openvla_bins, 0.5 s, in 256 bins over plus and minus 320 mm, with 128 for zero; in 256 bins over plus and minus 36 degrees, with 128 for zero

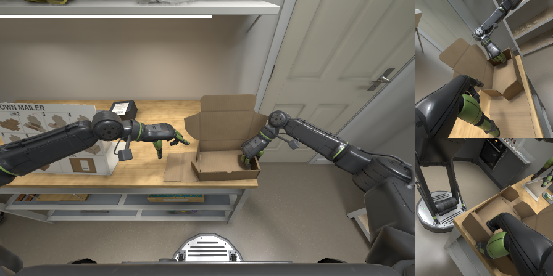R 196 113 621, 11 69 71, -93 33 -18, 5, tips 18 34 125, 22 55 123, 6 52 123, -10 44 57, -22 42 51. L -127 41 525, 19 58 79, -87 47 -13, 73, tips 15 12 123, 19 -103 125, 5 -49 100, -10 -40 66, -21 -39 60. Base. Head 0 48. Camera 1423, 0 -67 -74

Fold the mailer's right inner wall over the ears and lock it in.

128 128 128 128 128 128 0 128 128 128 128 128 128 128 128 128 128 128 128 128 128 128 128 128 128 128 128 128 255 128 128 128 129 128 128 129 114 131 128 128 128 128 128 128 128 128 128 128 128
